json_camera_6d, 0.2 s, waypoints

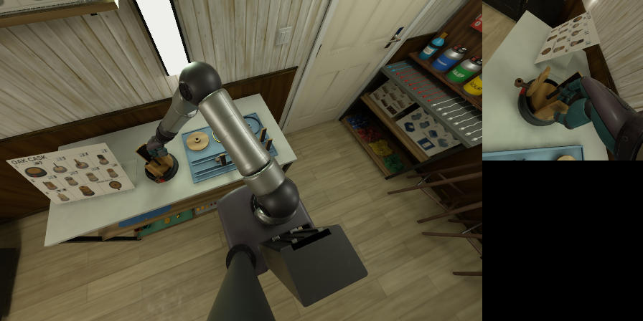R -418 -33 845, -3 43 90, -100 1 -3, 24, tips 15 27 124, 24 66 126, 6 66 126, -10 40 66, -21 39 57. Base. Camera 918, 0 -43 -90
{"arm": {"position": [-0.418, -0.033, 0.845], "rotation": [0.024, 0.904, -0.426, -0.999, 0.011, -0.033], "gripper": 0.024, "thumb": [0.015, 0.027, 0.124], "index": [0.024, 0.066, 0.126], "middle": [0.006, 0.066, 0.126], "ring": [-0.010, 0.040, 0.066], "little": [-0.021, 0.039, 0.057]}, "base": [0.000, 0.000, 0.000]}

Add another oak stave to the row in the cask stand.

{"arm": {"position": [-0.418, -0.042, 0.828], "rotation": [0.024, 0.905, -0.426, -0.999, 0.011, -0.033], "gripper": 0.023, "thumb": [0.015, 0.027, 0.124], "index": [0.024, 0.066, 0.126], "middle": [0.006, 0.066, 0.125], "ring": [-0.010, 0.040, 0.066], "little": [-0.021, 0.039, 0.059]}, "base": [0.000, 0.000, 0.000]}
